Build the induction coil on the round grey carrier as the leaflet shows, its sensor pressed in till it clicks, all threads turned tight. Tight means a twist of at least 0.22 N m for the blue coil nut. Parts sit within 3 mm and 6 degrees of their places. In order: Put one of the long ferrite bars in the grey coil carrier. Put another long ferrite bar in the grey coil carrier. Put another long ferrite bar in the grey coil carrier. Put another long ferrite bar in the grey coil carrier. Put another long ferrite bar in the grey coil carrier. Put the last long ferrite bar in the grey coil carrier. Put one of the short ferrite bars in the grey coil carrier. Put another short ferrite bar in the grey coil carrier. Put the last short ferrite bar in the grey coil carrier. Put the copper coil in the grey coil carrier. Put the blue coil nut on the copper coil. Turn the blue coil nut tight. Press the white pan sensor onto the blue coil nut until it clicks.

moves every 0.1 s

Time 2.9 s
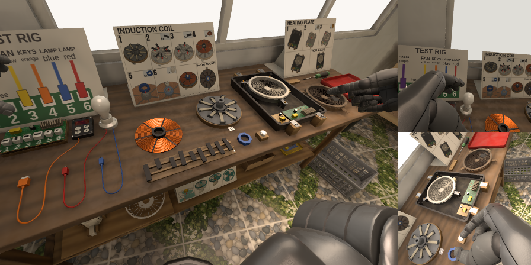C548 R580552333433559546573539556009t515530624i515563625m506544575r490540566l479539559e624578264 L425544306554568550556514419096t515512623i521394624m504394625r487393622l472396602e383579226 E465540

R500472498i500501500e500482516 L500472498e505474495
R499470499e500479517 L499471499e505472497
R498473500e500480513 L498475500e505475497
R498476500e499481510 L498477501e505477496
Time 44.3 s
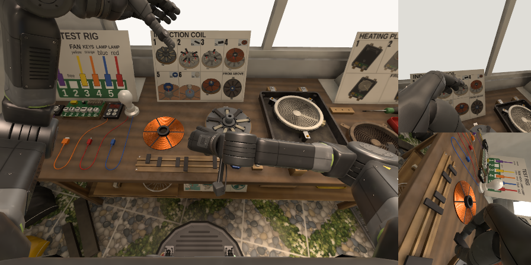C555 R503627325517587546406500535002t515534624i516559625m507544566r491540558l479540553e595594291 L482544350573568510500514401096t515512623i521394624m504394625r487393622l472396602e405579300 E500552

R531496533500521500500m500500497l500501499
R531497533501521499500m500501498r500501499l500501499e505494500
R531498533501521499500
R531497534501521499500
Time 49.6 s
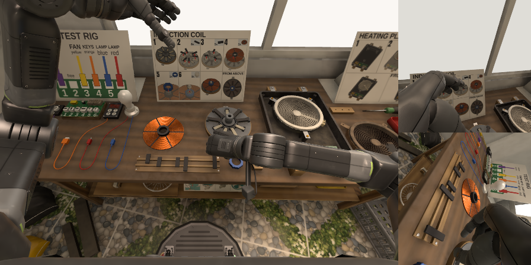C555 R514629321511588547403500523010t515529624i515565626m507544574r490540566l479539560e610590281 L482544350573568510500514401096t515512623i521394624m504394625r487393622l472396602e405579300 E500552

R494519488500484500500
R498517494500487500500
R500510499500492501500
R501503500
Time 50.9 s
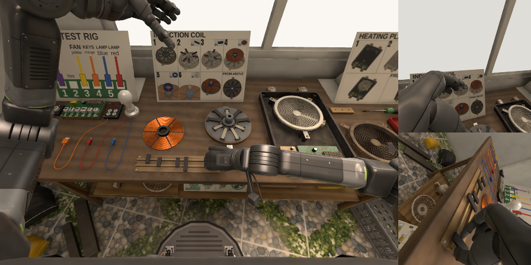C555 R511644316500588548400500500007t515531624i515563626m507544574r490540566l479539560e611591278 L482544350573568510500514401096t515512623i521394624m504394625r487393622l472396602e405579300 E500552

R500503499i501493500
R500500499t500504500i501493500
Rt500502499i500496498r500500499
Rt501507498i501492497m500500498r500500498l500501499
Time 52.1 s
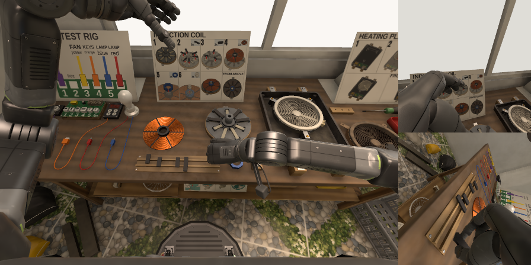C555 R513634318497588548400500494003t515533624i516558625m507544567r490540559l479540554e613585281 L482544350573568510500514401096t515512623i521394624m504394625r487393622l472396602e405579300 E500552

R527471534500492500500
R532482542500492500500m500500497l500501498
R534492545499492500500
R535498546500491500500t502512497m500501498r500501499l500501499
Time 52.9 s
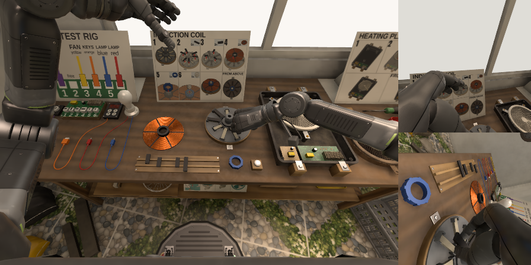C555 R534633347486588545404500471003t515534624i516559625m507545563r490542556l478542551e617574281 L482544350573568510500514401096t515512623i521394624m504394625r487393622l472396602e404579299 E500552

R501514501501493500500
R500506499
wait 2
R499499499
R499500499
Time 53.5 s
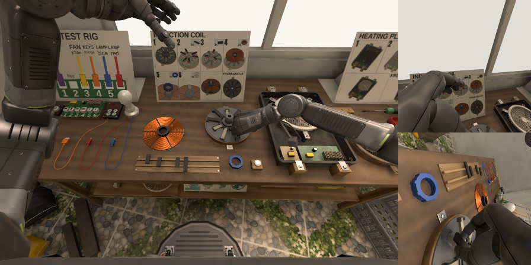C555 R534636347483588545406499466003t515534624i516559625m507545563r490542556l478542551e616576282 L482544350573568510500514401096t515512623i521394624m504394625r487393622l472396602e404579299 E500552

R499503499
R498507499500499499500
R498509499
R499508499t501509497i501492497
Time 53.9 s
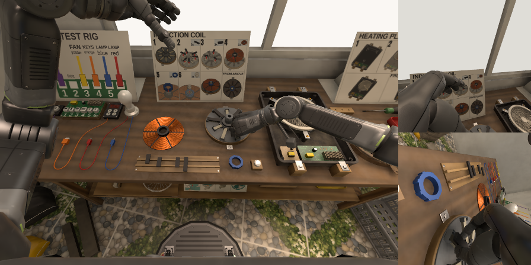C555 R533639347484588545406500465003t515534624i516559625m507545563r490542556l478542551e615578282 L482544350573568510500514401096t515512623i521394624m504394625r487393622l472396602e404579299 E500552

R500505499t500503499i500497499
R500502499t500499500i500501500
Rt500499500i500501500
Rt500498500i500501500
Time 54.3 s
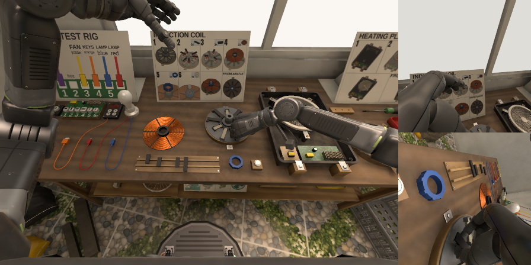C555 R533640347484588545406500465006t515532624i516561626m507545563r490542556l478542551e614578282 L482544350573568510500514401096t515512623i521394624m504394625r487393622l472396602e405579299 E500552

Rt500498500i500502500
Rt500495500i499506500m500500502r500499501l500499501
Rt500494500i499507500r501497503l500500503
Rm500499507r500499506l501498505
Rm500497506r500499505l501499503
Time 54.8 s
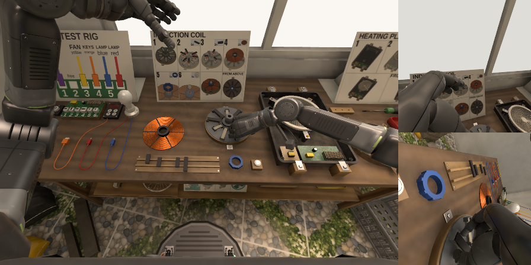C555 R534640347484588545406500465015t515526624i515568626m507545566r490540559l478541554e614578282 L482544350573568510500514401096t515512623i521394624m504394625r487393622l472396602e405579299 E500552

R500498499m499499506l501498503
R500493499m499500505r500500502l501499503
R499486499r500500502
R497476498500502500500r500500502l500500502e504487501
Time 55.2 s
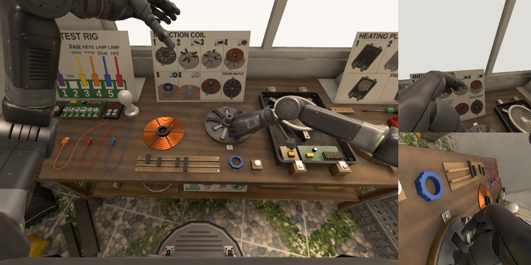C555 R534638347484588545406500465016t515525624i515569626m506543573r490540563l479539558e615577282 L482544350573568510500514401096t515512623i521394624m504394625r487393622l472396602e404579299 E500552

R493469495500505500500t500502500i500497500r500500503e506484500
R482469488500506500500r500500502e504483503
R470475481500506500500t501507499i501493499m500500499r500501500l500500499
R460486476500506500500t500503500i500497500m500500501r500501500l500500501
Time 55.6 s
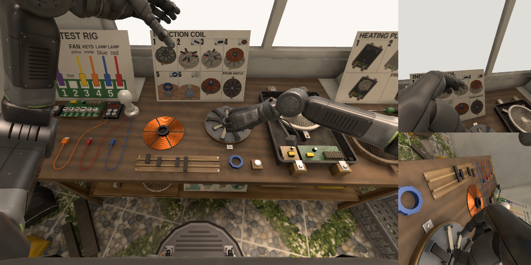C555 R528627343487588546404500472011t515528624i515565625m506543573r490540566l479539559e616571283 L482544350573568510500514401096t515512623i521394624m504394625r487393622l472396602e404579300 E500552

R456494473500507500500t500503499i500496499m500501500l501500500
R455500472500507501500t499499500i499501500m500501501r500500501l500500501
R455501471500506501500
R456502471500506500500t500499501m500500501
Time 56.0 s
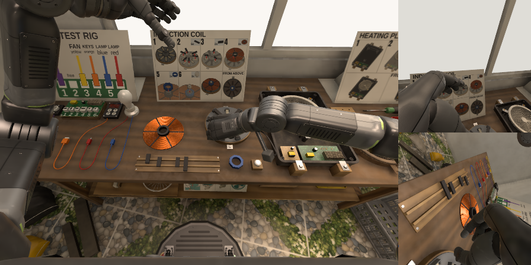C555 R511626332491588547402500481009t515530624i515564625m506544574r490541566l478539560e610573289 L482544350573568510500514401096t515512623i521394624m504394625r487393622l472396602e405578300 E500552

R456502472501507500500
R456503473501507500500
R456505473500506500500
R463511476500506500500
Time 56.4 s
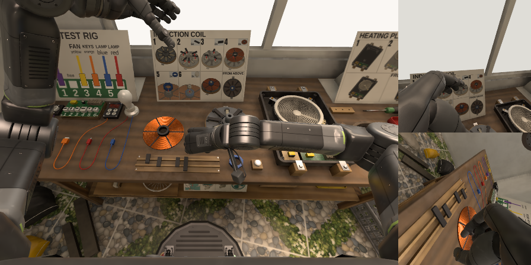C555 R493628321495588548401501489010t515529625i515564625m506544574r490541566l478539560e597584296 L482544350573568510500514401096t515512623i521394624m504394625r487393622l472396602e405578300 E500552

R471517481501506501500
R483520488501507500500
R493518495501506500500
R499511498500504500500
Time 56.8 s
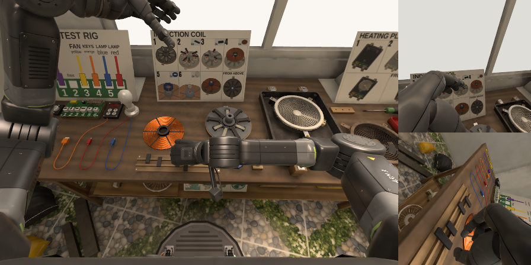C555 R485635316499587549400500498009t515529625i515564625m506544574r490541566l478539560e588594296 L482544350573568510500514401096t515512623i521394624m504394625r487393622l472396602e405578300 E500552

hold
hold
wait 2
R501508499
R501516499500501500500
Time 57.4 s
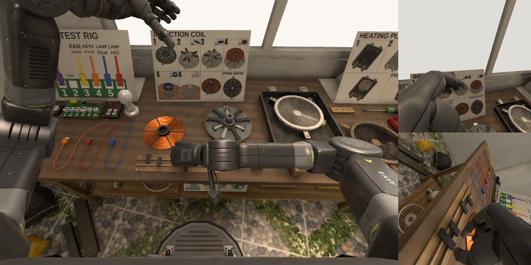C555 R485637316500587548400500499009t515529625i515564625m506544574r490541566l478539560e587595295 L482544350573568510500514401096t515512623i521394624m504394625r487393622l472396602e405579300 E500552

R501519499
R500514500t500504500i500498500
R501508500t500506500i501495500
R500504499t500506500
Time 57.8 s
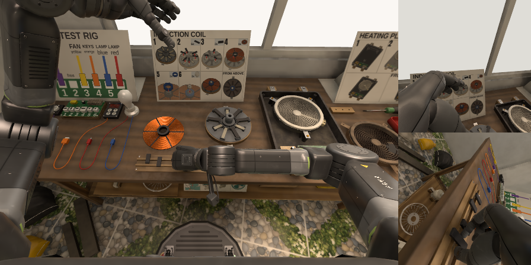C555 R486643316501588548400500500007t515531625i515563625m506544574r490541566l478539560e587598293 L482544350573568510500514401096t515512623i521394624m504394625r487393622l472396602e405579300 E500552

Rt500505500i501495500
Rt500503499i500497499
R501499499t501507498i501494498m500500498r500500498l501500498
Rt501511496i501490496m500500497r500500497
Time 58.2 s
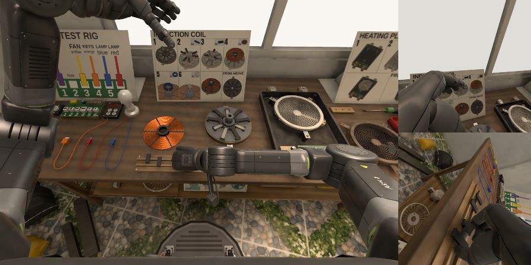C555 R486644316500588548400500500003t515534625i516561625m506544574r490541566l478539559e587599293 L482544350573568510500514401096t515512623i521394624m504394625r487393622l472396602e405579300 E500552

Rt502512496i502489496m500500497r500500497l501501497
Ri502489496m500500497r500500497
R500498499m500500497r500500497l501500497
R500493499i501489497m500500497r500500497l500500498
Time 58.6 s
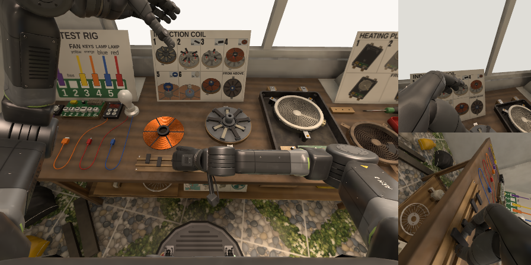C555 R486644316500588548400500500002t515535624i516560625m506544570r490541562l479540556e587599292 L482544350573568510500514401096t515512623i521394624m504394625r487393622l472396602e405579300 E500552

R500486499m500500497r500500497l500500498
R502475501500503500500m500500497r500500497l500500498
R505468504500506500500
R515464512501507500500m500500497r500501498l500501498
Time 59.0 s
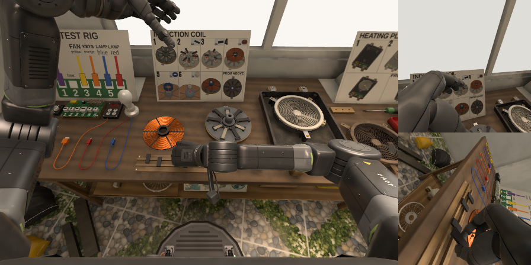C555 R486636317502588548400500504002t515535624i515560626m506544567r490540558l479540553e587596295 L482544350573568510500514401096t515512623i521394624m504394625r487393622l472396602e405578300 E500552

R527466523501507500500
R538476532500507500500m500500497r500501498e530473497
R543488536500507500500e533475491
R545495538500508500500i502488496m500501499r499501499l500501499
